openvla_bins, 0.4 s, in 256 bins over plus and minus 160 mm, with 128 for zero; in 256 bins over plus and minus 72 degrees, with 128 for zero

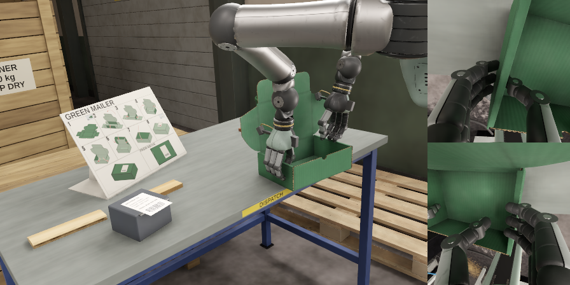R 382 -24 1317, -23 95 23, 75 3 66, 22, tips 0 -21 144, 23 19 146, 0 18 145, -23 15 144. L 206 91 1203, 2 92 39, 76 -26 59, 4, tips 0 12 144, 23 -7 146, 0 -10 146, -23 -14 145. Base. Camera 541, -8 -94 -33

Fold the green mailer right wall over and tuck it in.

129 132 129 129 129 128 50 128 128 128 128 128 128 128 129 129 128 132 129 128 128 128 128 128 128 0 128 128 128 128 128 128 128 128 128 128 128 128 128 128 128
